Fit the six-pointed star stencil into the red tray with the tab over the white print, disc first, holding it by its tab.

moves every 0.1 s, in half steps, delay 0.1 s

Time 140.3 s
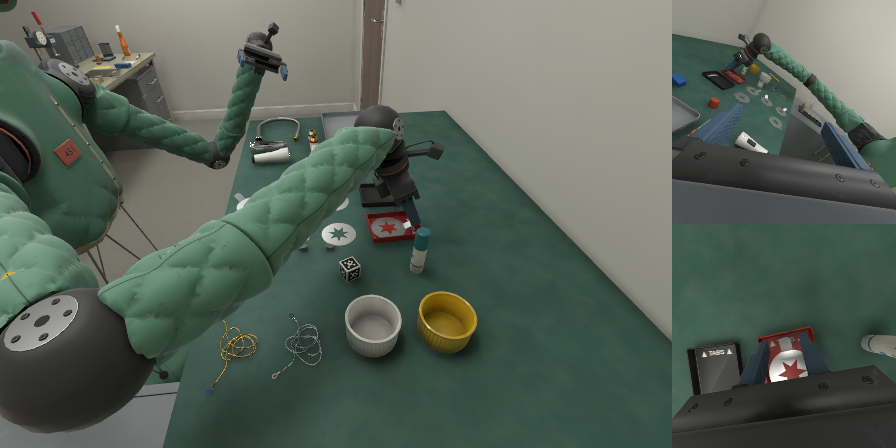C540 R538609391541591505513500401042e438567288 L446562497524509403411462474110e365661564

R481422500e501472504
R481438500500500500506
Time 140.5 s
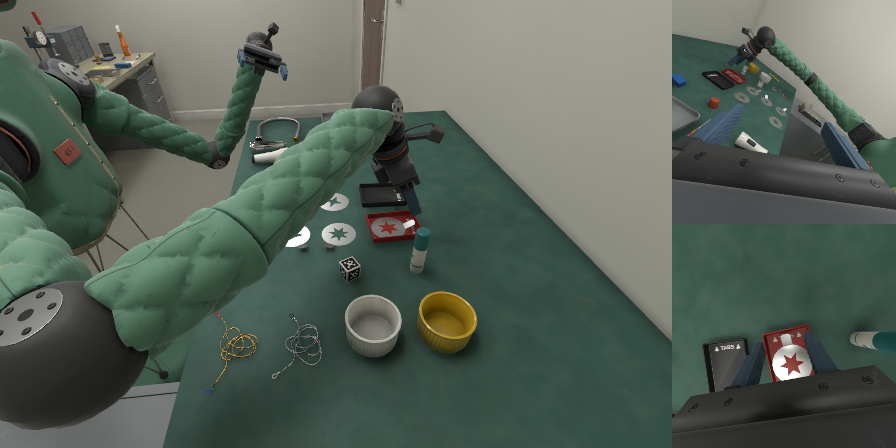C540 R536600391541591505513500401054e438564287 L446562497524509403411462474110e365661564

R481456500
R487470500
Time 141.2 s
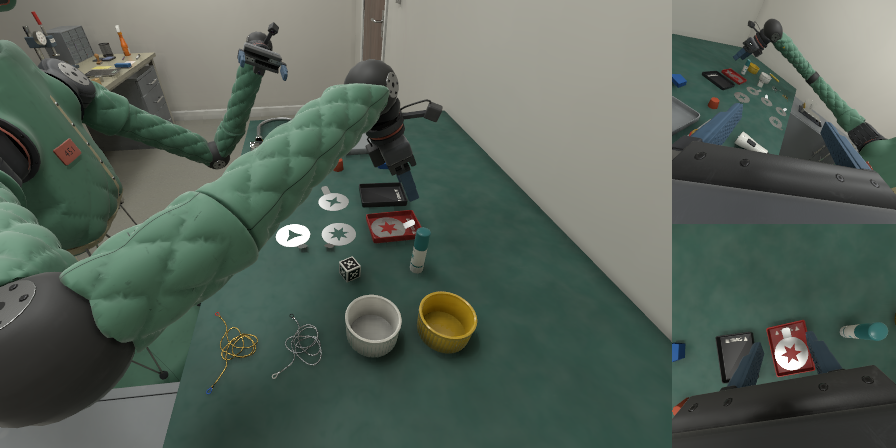C540 R533592390540591505513500401060e437560286 L446562497524509403411462474110e365661564

hold
R497496503
hold
R496496501
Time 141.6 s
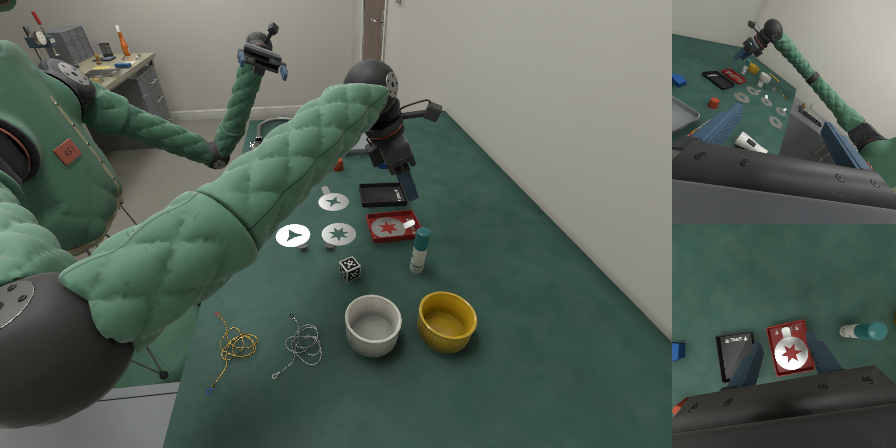C540 R533592390540591505513500401060e437560286 L446562497524509403411462474110e365661564

hold
hold
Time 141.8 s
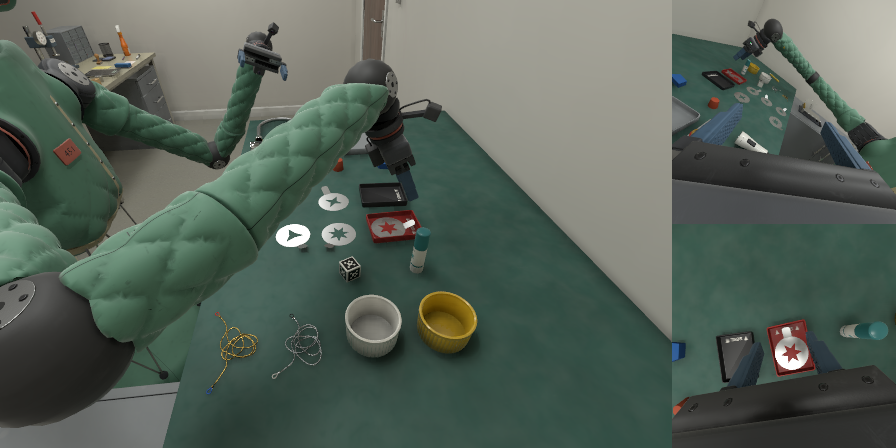C540 R533592390540591505513500401060e437560286 L446562497524509403411462474110e365661564

hold
hold
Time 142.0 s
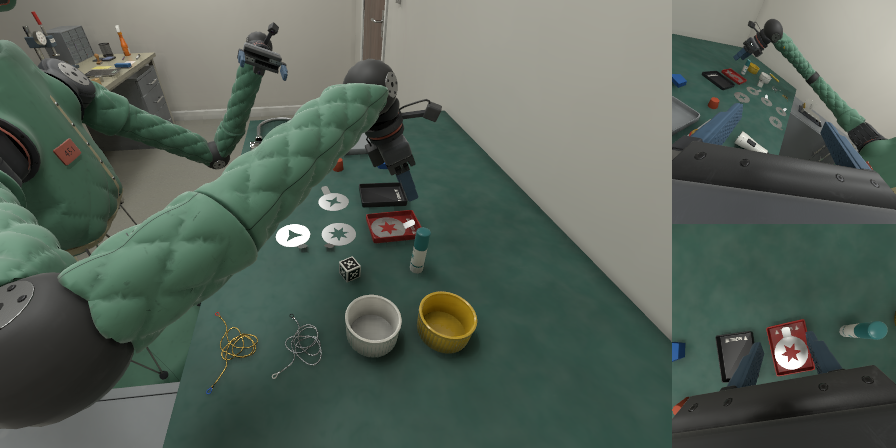C540 R533592390540591505513500401060e437560286 L446562497524509403411462474110e365661564

hold
hold
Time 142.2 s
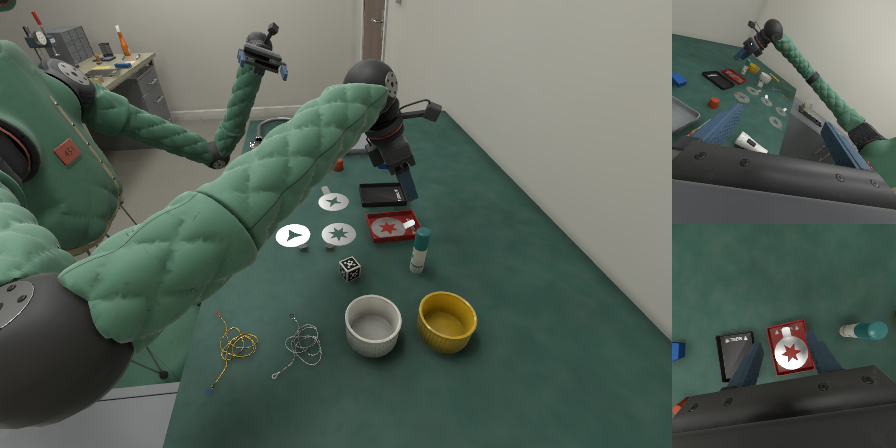C540 R533592390540591505513500401060e437560286 L446562497524509403411462474110e365661564

hold
hold
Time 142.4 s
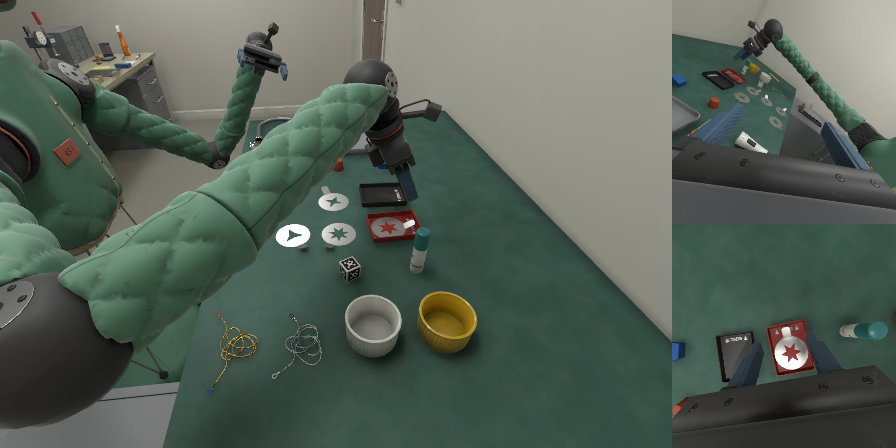C540 R533592390540591505513500401060e437560286 L446562497524509403411462474110e365661564

done
